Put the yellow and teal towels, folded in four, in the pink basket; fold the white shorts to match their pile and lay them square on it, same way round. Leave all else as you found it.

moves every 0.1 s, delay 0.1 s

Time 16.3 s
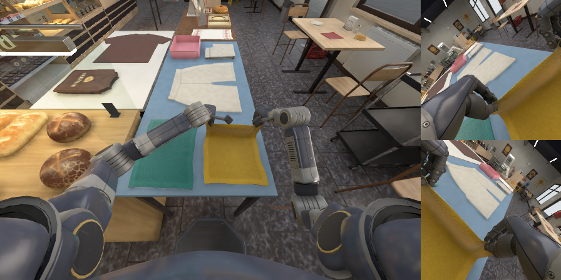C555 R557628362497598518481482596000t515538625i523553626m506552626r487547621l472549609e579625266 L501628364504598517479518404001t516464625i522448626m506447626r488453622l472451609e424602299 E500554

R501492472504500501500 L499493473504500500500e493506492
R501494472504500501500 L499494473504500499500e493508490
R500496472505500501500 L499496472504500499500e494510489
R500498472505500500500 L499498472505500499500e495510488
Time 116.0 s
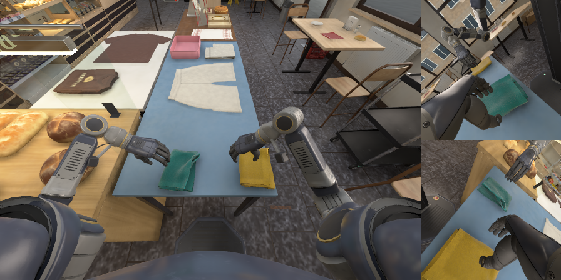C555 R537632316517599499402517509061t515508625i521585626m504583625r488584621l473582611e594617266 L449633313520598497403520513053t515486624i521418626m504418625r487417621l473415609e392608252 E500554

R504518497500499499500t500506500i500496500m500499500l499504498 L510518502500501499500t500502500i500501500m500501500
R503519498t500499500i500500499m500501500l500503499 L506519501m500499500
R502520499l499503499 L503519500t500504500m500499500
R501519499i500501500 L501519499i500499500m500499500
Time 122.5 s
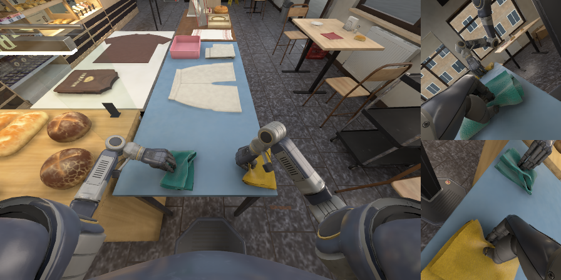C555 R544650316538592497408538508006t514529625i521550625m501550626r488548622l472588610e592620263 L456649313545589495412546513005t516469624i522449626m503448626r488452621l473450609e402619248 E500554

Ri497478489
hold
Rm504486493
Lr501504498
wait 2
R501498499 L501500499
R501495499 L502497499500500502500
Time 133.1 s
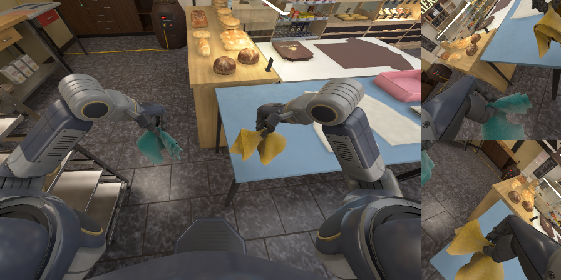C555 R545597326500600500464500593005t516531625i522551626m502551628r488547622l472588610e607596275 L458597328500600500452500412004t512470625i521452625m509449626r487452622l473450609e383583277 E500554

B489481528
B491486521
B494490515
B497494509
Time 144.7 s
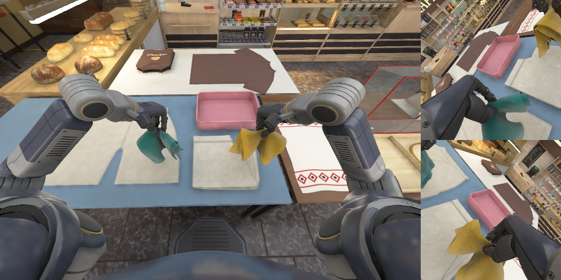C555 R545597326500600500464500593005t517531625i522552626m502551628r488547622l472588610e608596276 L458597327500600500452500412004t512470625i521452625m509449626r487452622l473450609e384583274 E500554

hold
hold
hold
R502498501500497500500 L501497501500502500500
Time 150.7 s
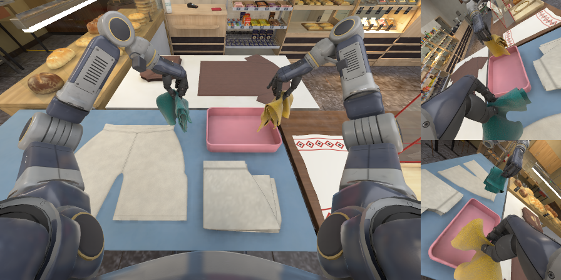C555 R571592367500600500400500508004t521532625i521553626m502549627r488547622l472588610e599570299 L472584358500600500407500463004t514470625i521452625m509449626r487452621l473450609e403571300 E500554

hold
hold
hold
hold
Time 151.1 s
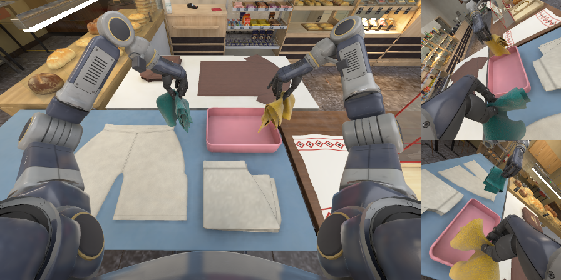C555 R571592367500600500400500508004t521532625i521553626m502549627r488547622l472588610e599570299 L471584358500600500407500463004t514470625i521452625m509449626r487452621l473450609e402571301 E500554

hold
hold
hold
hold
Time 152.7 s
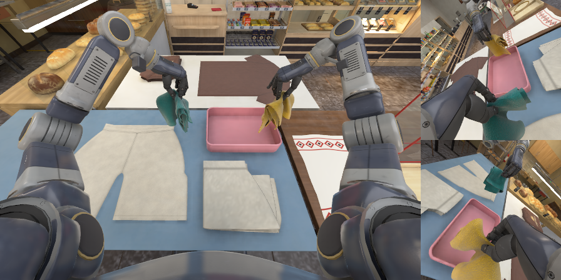C555 R571592367500600500400500508004t521532625i521553626m502549627r488547622l472588610e599570299 L471584358500600500407500463004t514470625i521452625m509449626r487452621l473450609e402571301 E500554

hold
hold
hold
hold
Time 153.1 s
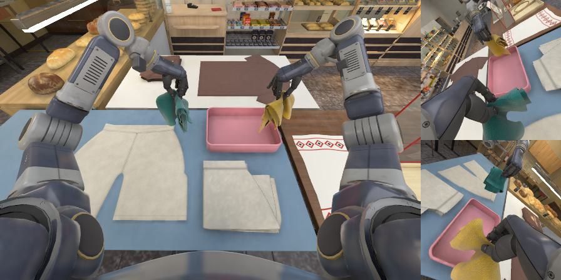C555 R571592367500600500400500508004t521532625i521553626m502549627r488547622l472588610e599570299 L471584358500600500407500463004t514470625i521452625m509449626r487452621l473450609e402571301 E500554

hold
hold
hold
hold
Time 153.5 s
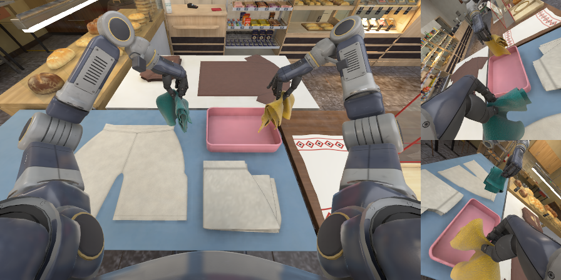C555 R571592367500600500400500508004t521532625i521553626m502549627r488547622l472588610e599570299 L471584358500600500407500463004t514470625i521452625m509449626r487452621l473450609e402571301 E500554

hold
hold
hold
hold
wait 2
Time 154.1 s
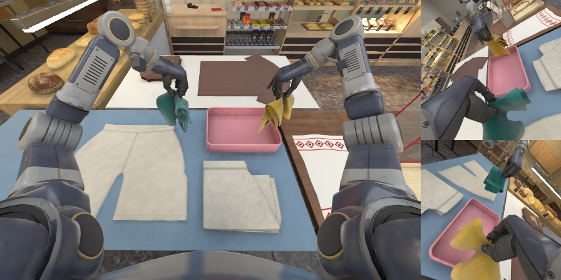C555 R571592367500600500400500508004t521532625i521553626m502549627r488547622l472588610e599570299 L471584358500600500407500463004t514470625i521452625m509449626r487452621l473450609e402571301 E500554

hold
hold
R502499499500499498500
R506499499500499495500
R509498499500498492500
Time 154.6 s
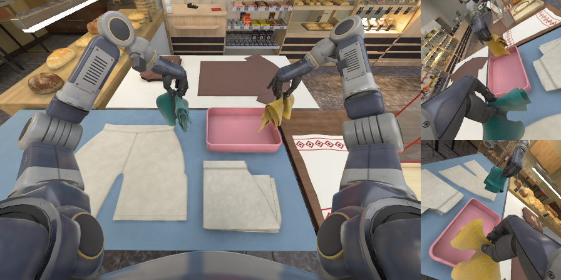C555 R572592367501600500400501507004t521532625i521553626m502549627r488547622l472588610e599570299 L471584358500600500407500463004t514470625i521452625m509449626r487452621l473450609e402571301 E500554

R511498498500498491500
R512499498500498490500
R512499499499498489500
R512499499499498489500
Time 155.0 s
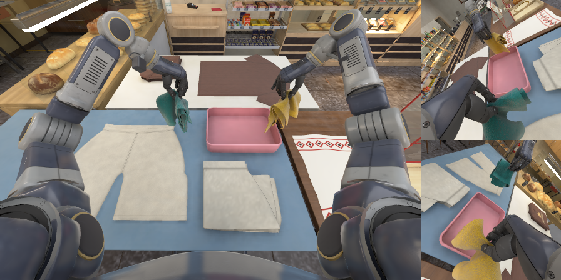C555 R577592367514599500401514505004t521532625i521552626m503549626r488547622l472588610e599566300 L471584358500600500407500463004t514470625i521452625m509449626r487452621l473450609e402571301 E500554

R511500499500498490500
R511500499500499489500
R511499498500499489500
R511500498500499489500
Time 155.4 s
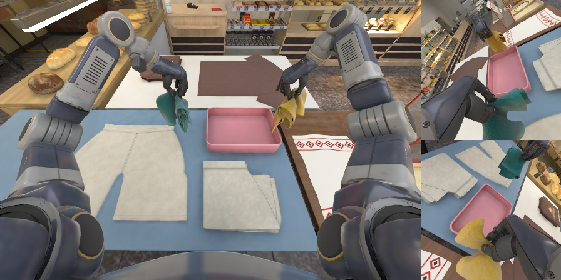C555 R584592368530595499405530502004t521532625i521552626m503548626r488547622l472588610e598562301 L471584358500600500407500463004t514470625i521452625m509449626r487452621l473450609e402571301 E500554

R511501498500499489500t499540481
R510502499500499490500
R510502499500500490500
R508502498500500490500
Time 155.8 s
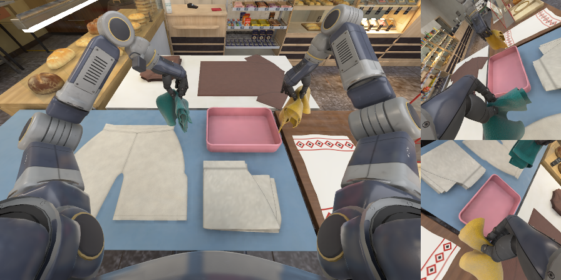C555 R589592368545589499411545501004t521531625i521552626m503548626r488547622l472588610e598561301 L471584358500600500407500463004t514470625i521452625m509449626r487452621l473450609e402571301 E500554

R507502498500499492500
R506501498500499494500
R503501498500500495500
R501500499
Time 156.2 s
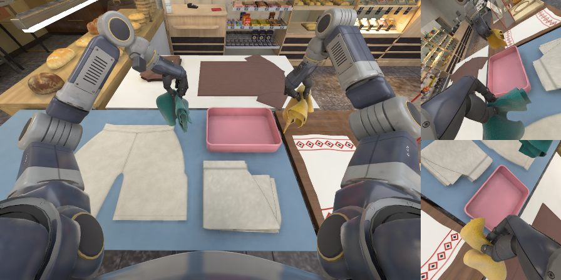C555 R593593367556583500417556500004t521531625i521552626m503548626r488547622l472588610e598560301 L471584358500600500407500463004t514470625i521452625m509449626r487452621l473450609e402571301 E500554

hold
hold
hold
hold
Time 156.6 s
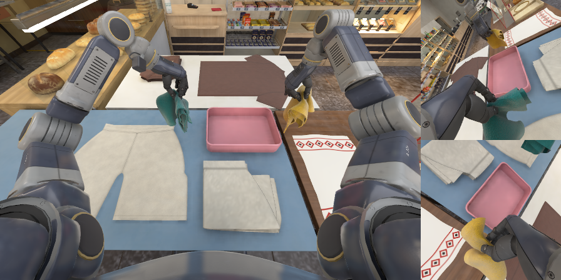C555 R594593368558582499418558500004t521531625i521551626m503548626r488547622l472588610e598560301 L471584358500600500407500463004t514470625i521452625m509449626r487452621l473450609e402571301 E500554

hold
hold
hold
hold
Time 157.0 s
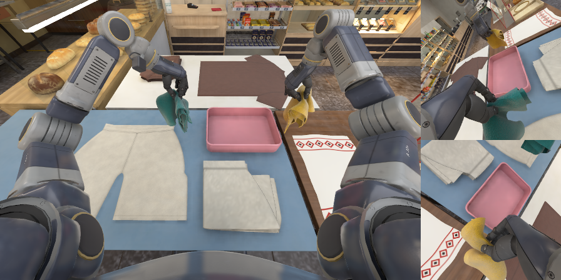C555 R594593368557582499418557500004t521531625i521551626m503548626r488547622l472588610e598560301 L471584358500600500407500463004t514470625i521452625m509449626r487452621l473450609e402571301 E500554

hold
hold
hold
R502504498
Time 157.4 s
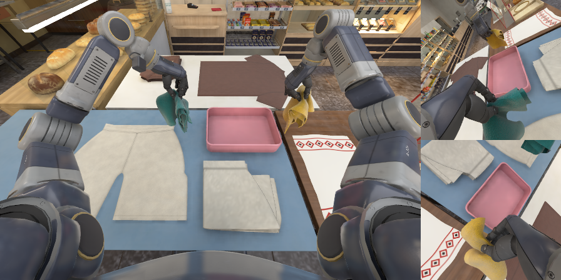C555 R594593368557582499418557500004t521531625i521551626m503548626r488547622l472588610e598560301 L471584358500600500407500463004t514470625i521452625m509449626r487452621l473450609e402571301 E500554

R504510498e502503498
R505516498e503507496
R504519498501500500500e502511499
R503520499e502511497
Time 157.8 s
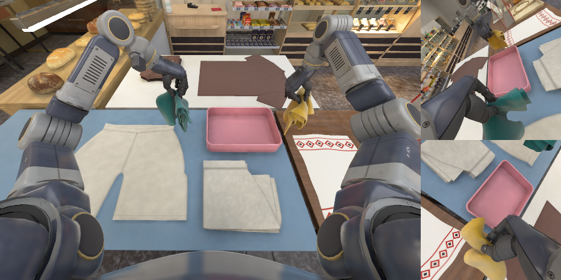C555 R595599367557582500418557500004t521531625i521551626m503548626r488547622l472588610e600563299 L471584358500600500407500463004t514470625i521452625m509449626r487452621l473450609e402570301 E500554

R501519498
R498518498
R495517499
R491515499
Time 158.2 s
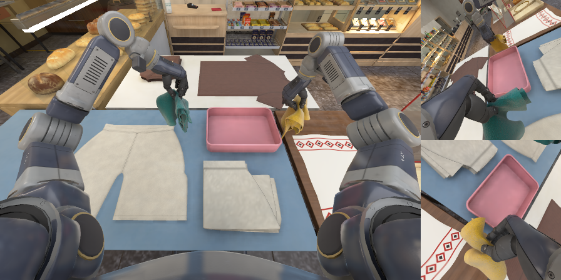C555 R596607367557582500418557501004t521531625i521551626m503548626r488547622l472588610e601567298 L471584358500600500407500463004t514470625i521452625m509449626r487452621l473450609e402571301 E500554

R486514499
R482513498
R479513498
R480513499
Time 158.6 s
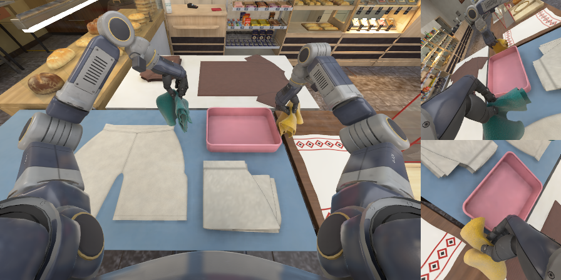C555 R590614367557582500418557501004t521531625i521551626m503548626r488547622l472588610e599572298 L471584358500600500407500463004t514470625i521452625m509449626r487452621l473450609e402571301 E500554

R481512499
R482512498
R482512498
R482512499
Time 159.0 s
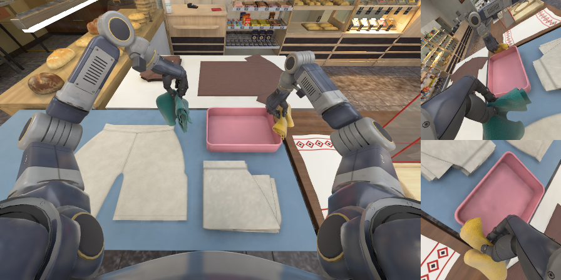C555 R581621367557582500418557501004t521531625i521552626m503548626r488547622l472588610e596577300 L471584358500600500407500463004t514470625i521452625m509449626r487452621l473450609e402571301 E500554

R482511499500500501500e493503504
R482511498
R483511499500500501500
R483512499500500501500
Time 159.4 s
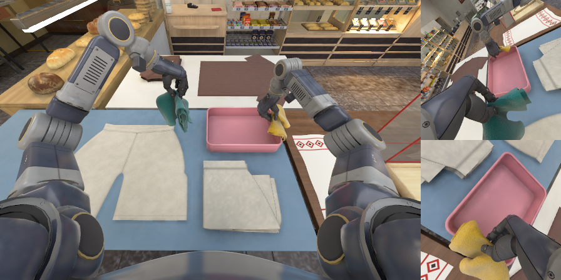C555 R574625367557582500418557501004t521531625i521552626m503548626r488547622l472588610e594578301 L472584358500600500407500463004t514470625i521452625m509449626r487452621l473450609e403571301 E500554

R483512499500500502500
R483512498500500503500
R484512498500500503500
R486511499500500503500
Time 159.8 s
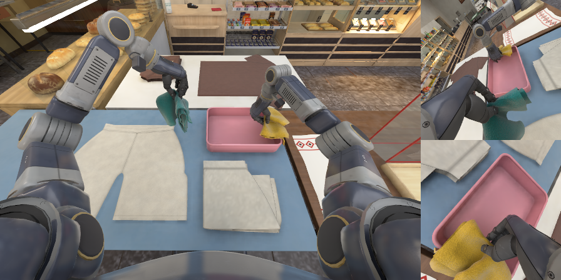C555 R566631368554584500416554501004t521531625i521552626m503548626r488547622l472588610e591582301 L472584358500600500407500463004t514470625i521452625m509449626r487452621l473450609e403571301 E500554

R488510499501500503500
R490507498501500502500
R494504498500500502500
R497502499
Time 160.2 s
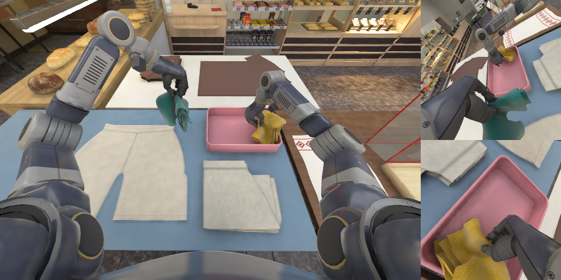C555 R561636367551586500414551501004t521531625i521552626m503548626r488547622l472588610e589585301 L472584358500600500407500463004t514470625i521452625m509449626r487452621l473450609e403571301 E500554

hold
hold
hold
hold
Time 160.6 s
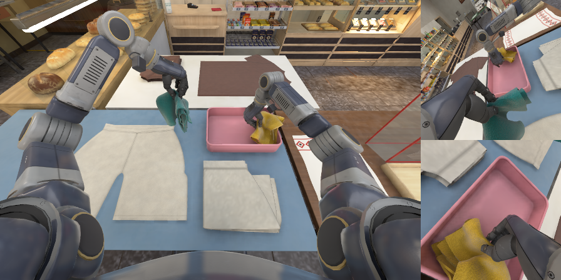C555 R560637368550587500413550501004t521531625i521552626m503548626r488547622l472588610e588585302 L472584358500600500407500463004t514470625i521452625m509449626r487452621l473450609e403571301 E500554

hold
R501498499
R502498499
hold
hold
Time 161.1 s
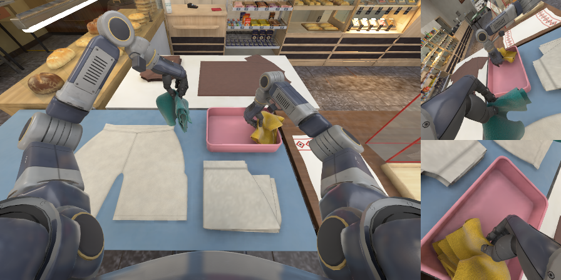C555 R560636368550587500413550501004t521531625i521552626m503548626r488547622l472588610e589585301 L472584358500600500407500463004t514470625i521452625m509449626r487452621l473450609e403571301 E500554

hold
hold
R498499500500498499500
R496500501499495499500
R494500501498493500500
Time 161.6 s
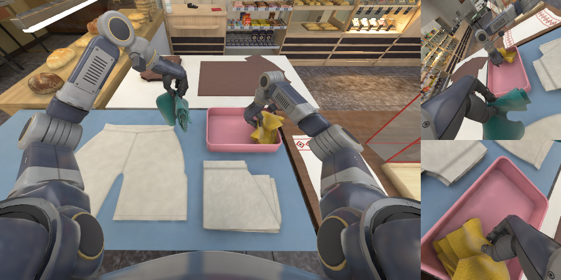C555 R560636368550586501414550499004t521531625i521552626m503548626r488547622l472588610e588585302 L471584358500600500407500463004t514470625i521452625m509449626r487452621l473450609e403571301 E500554

R492500502498491500500
R492500503499490499500
R492501502498490499500
R493501501498490500500
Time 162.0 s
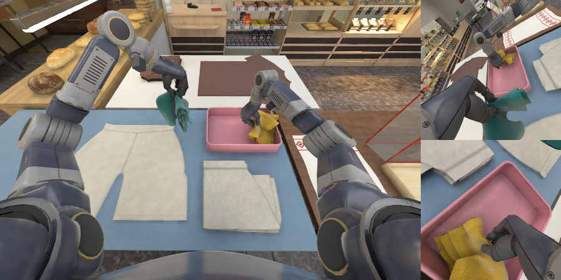C555 R556637370550586506415551483003t522532625i521552626m503548626r488547622l472588610e583583305 L472584358500600500407500463004t514470625i521452625m509449626r487452621l473450609e403571301 E500554

R493502502498490500500
R493503502498490501500
R493503501498490501500
R493504501499491501500
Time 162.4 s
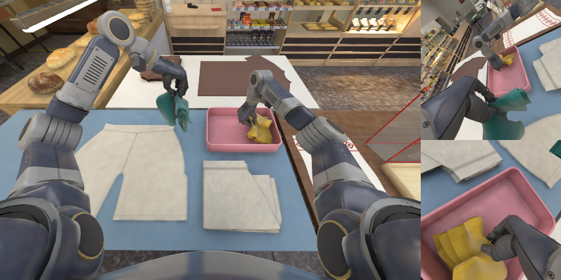C555 R553638371548587510418549471003t523532625i521552626m503548626r488547622l472588610e579582307 L472584358500600500407500463004t514470625i521452625m509449626r487452621l473450609e403571301 E500554

R494504501499493501500
R496503500499494501500
R498501499499496501500
hold
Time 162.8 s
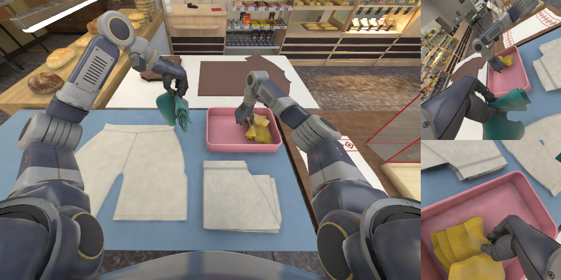C555 R551640372546588513421547461003t523532625i521552626m503548626r488547622l472588610e576582309 L472584358500600500407500463004t514470625i521452625m509449626r487452621l473450609e403571301 E500554

R500500499
hold
hold
R500499498
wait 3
R501500498500501501500
